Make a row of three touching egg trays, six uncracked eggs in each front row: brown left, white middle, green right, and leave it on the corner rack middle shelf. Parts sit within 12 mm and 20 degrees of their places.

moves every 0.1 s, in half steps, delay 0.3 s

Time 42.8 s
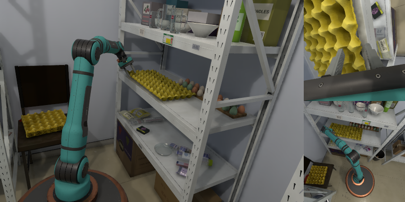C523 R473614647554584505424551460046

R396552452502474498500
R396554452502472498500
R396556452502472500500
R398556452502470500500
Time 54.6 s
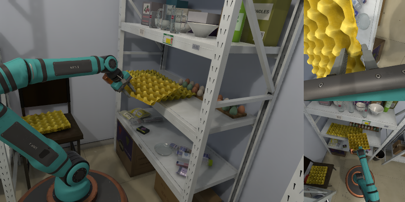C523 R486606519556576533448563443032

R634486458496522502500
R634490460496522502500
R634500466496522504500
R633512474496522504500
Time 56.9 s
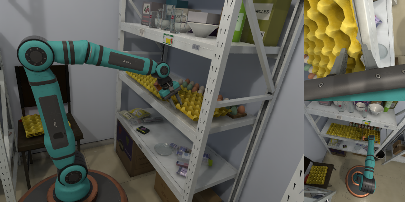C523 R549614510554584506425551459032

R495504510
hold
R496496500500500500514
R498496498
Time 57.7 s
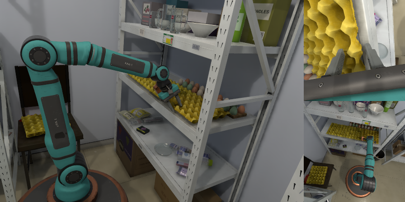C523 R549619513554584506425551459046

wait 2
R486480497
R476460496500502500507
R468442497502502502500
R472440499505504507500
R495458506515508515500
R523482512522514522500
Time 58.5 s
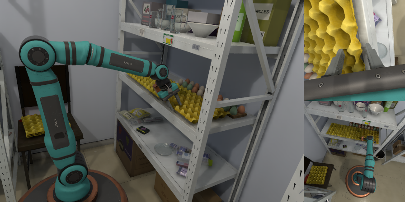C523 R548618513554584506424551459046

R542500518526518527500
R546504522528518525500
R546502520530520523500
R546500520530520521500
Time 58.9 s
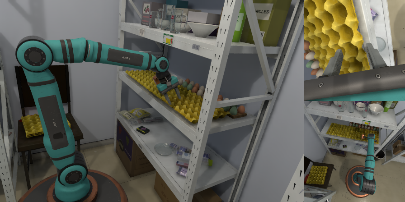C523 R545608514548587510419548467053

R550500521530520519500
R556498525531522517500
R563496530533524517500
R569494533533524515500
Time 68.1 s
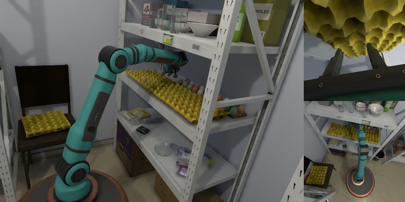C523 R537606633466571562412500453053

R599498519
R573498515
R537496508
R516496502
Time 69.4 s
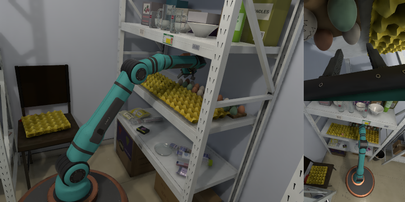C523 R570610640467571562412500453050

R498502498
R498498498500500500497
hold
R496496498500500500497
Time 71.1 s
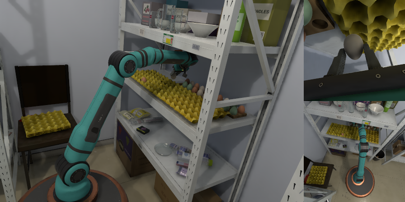C523 R554603633467571563412500453040

R384496449
R386496451
R386498451
R392506454
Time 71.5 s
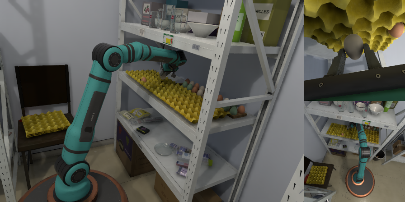C523 R530603624467570563412500453040

R402518457
R433538470
R463554482
R491556493
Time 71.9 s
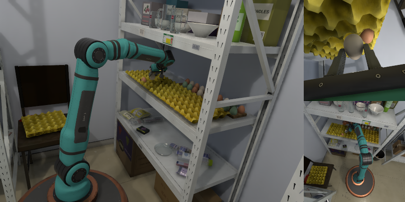C523 R510604615467571563412500453040

R498544496
R498524496
hold
hold
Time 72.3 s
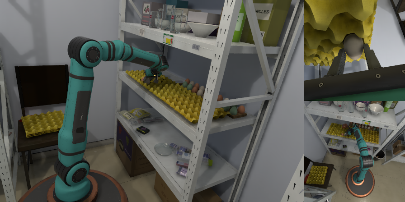C523 R504614612466571562412500453040

hold
R498498498500500500513
hold
hold
hold
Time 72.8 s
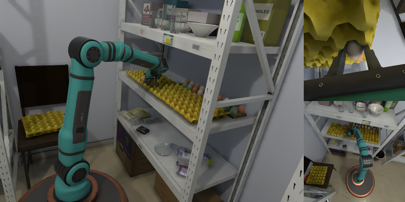C523 R504616612466571562412500453040

R498484498
R498464498
R516446498
R546444498
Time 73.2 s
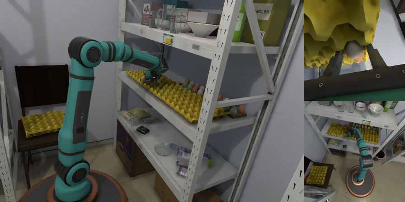C523 R504616612466571562412500453053

R581458498
R605476496
R615490493
R619496493
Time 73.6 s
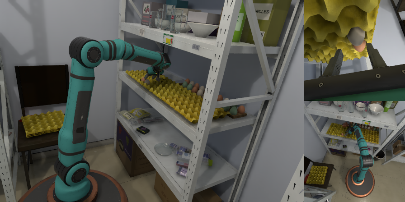C523 R509608612467571562412500453053

R621498493
R621498493
R621500493
R621498493
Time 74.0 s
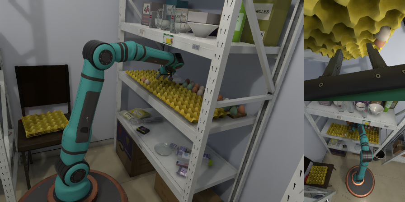C523 R530606612466571562412499453053

R621498493
R619498495
R621498493
R621498495
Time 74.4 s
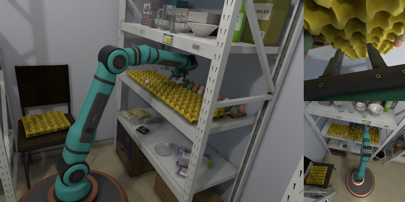C523 R553606611466571562412499453053

R621498493
R619498495
R619498493
R617498495
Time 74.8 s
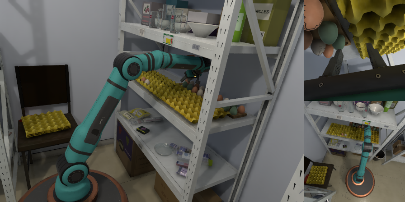C523 R575606610466571562412499453053

R605498494
R581498496
R549496497
R522496496
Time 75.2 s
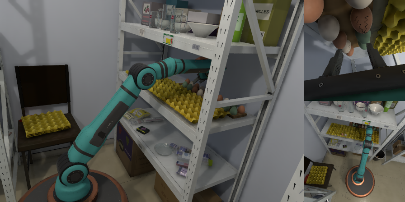C523 R595607609466571562412499453053

R504496498
hold
hold
hold
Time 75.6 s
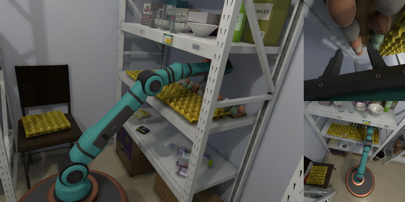C523 R606607609466571562412500453053

R498516498
R498536498500500500497
R498550498
R498546496500500498497
R498530496
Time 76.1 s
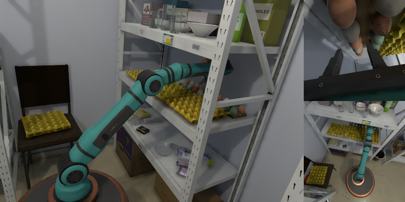C523 R606609609466571562412500453052

R498514496500500500497
R498502498500500500500
R498500498500500500497
hold
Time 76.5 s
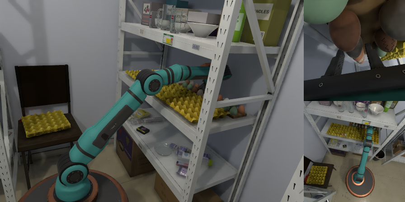C523 R606617609467571562412500453044

R496496498500500500497
hold
R496492498
R496474498
R494450497
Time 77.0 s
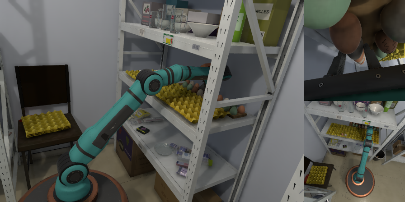C523 R607617609467571562412500453040

R476428496
R450420493
R416440492
R392468490
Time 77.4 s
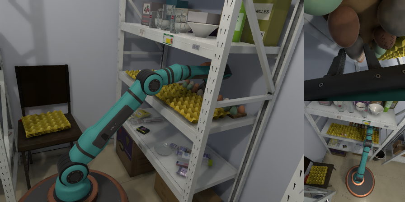C523 R606614609467571562412500453040

R379492489
R375496486
R375496486
R375496486
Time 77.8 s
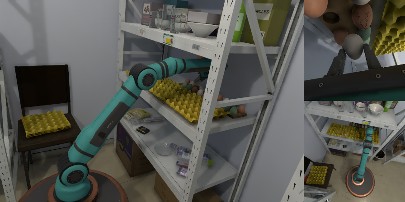C523 R593603608467571562412500453040

R375496488
R375496488
R377496486
R375496486
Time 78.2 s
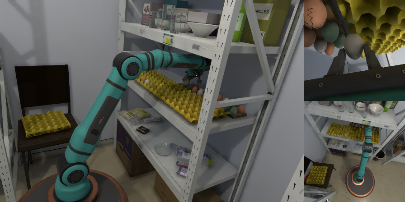C523 R571603606467571563412500453040

R375496486
R375496488
R375496488
R377498488
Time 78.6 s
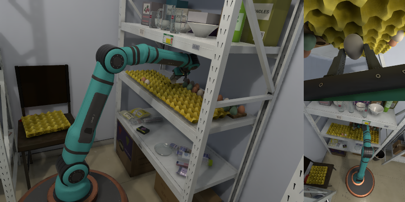C523 R551603605467571563412500453040

R381504487
R391516488
R425536491
R460554494
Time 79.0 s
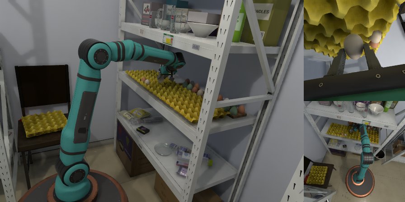C523 R528603603467571562412500453040

R486556497
R496546498
R498524498
R498508498
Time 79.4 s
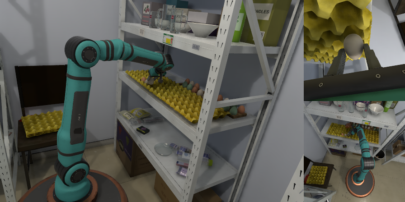C523 R510609601467571562412500453040

hold
R498498498
hold
hold
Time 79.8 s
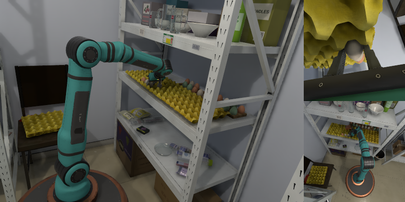C523 R510616601467571562412500453040

hold
R498496498500500500513
hold
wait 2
R498484498
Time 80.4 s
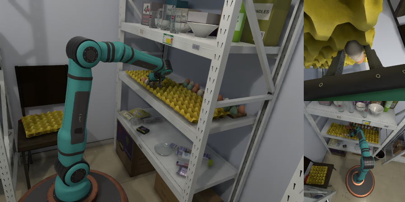C523 R510616601467571562412500453053

R498460498
R520444502
R556444507
R593462515
R615480519
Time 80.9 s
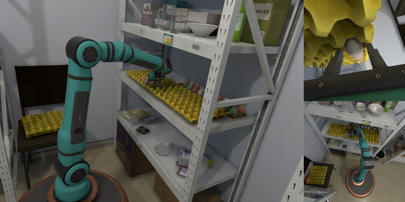C523 R510614601467571562412500453053

R625494520
R629498520
R629500518
R629498520
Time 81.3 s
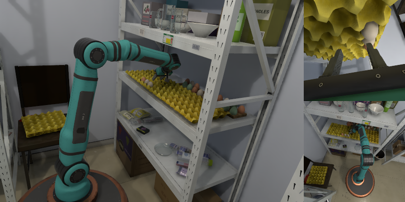C523 R524606604466571562412500453053

R629498520
R629498520
R629500518
R627500520
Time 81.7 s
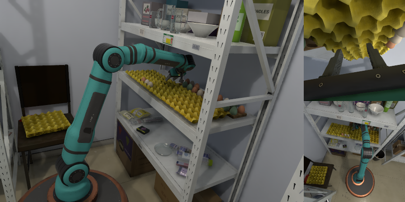C523 R545606607466571562412500453053

R613498517
R589498514
R556496507
R526496502
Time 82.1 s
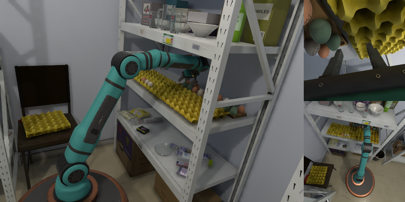C523 R572607612466571562412500453053

hold
hold
hold
hold
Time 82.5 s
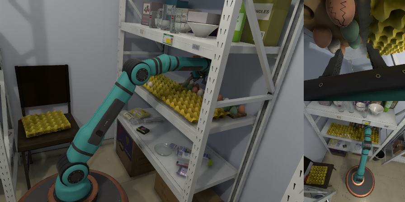C523 R584607614466571562412500453053

R498516498
R498536498500500500497
R498550498
R498546498500500500497
R496532498
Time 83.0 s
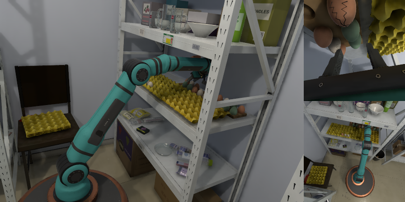C523 R584607614467571562412500453053

R496514498500500500497
R498502498
R500498498500500498497
hold
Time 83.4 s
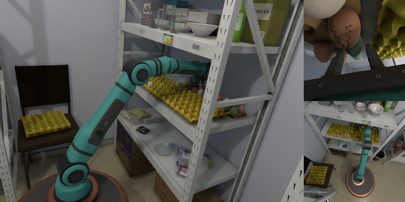C523 R584616614466571562412500453047

R498496498500500500497
hold
hold
hold
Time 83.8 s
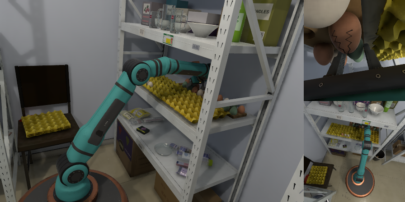C523 R584617614467571562412500453041

hold
R498476498
R496452496
R486428481
R474420459
R456438432
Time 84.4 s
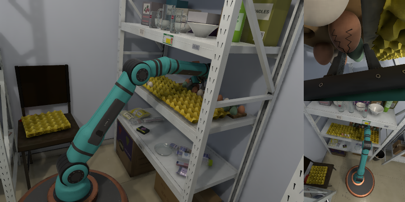C523 R584616614467571562412500453040

R442466412
R435490399
R433496397
R434498395
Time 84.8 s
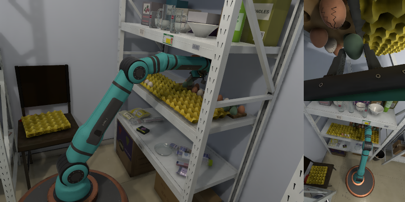C523 R580604608467571562412500453040

R431498397
R432496395
R431496397
R434496395
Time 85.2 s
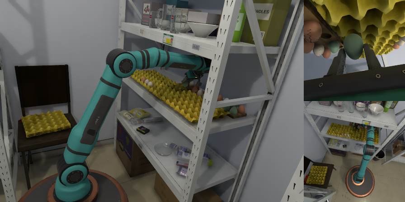C523 R569603590467571563412500453040

R434498395
R434496395
R433498397
R437508404
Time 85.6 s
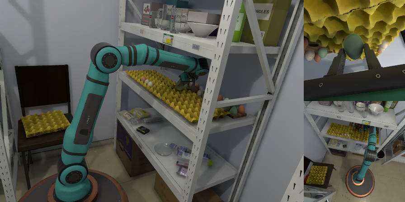C523 R556603572467571563412500453040

R444520412
R461540440
R479554468
R493556489
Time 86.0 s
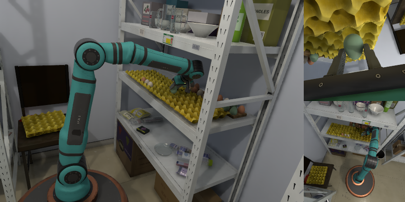C523 R545604553467571563412500453040

R498544496
R498522498
R498508498
hold
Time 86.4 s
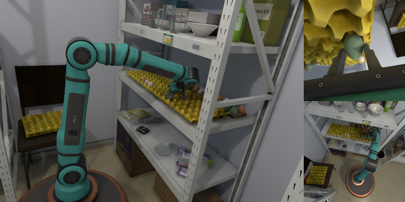C523 R540613545467571562412500453040

hold
R498496498500500500513
hold
hold
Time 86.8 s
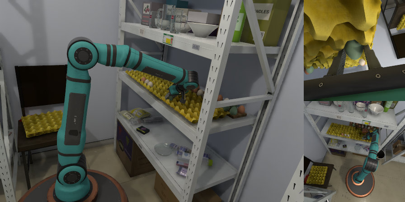C523 R540616545466571562412500453040

hold
R498486498
R498462498
R516446505
R546444518
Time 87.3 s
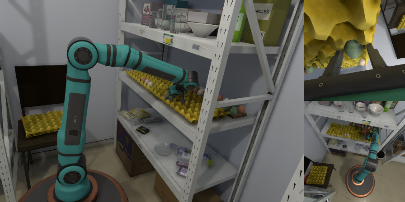C523 R540616545466571562412500453053

R579462534
R602480544
R610494549
R614498549
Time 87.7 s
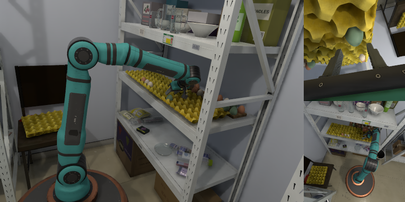C523 R543608547467571562412500453053

R614498549
R616498549
R616500551
R614500551
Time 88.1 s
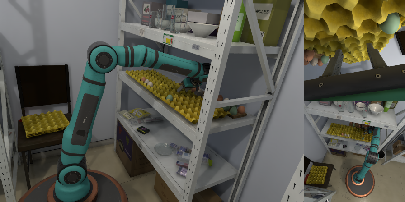C523 R562606556466571562412499453053

R614500549
R612498549
R600498544
R577498533
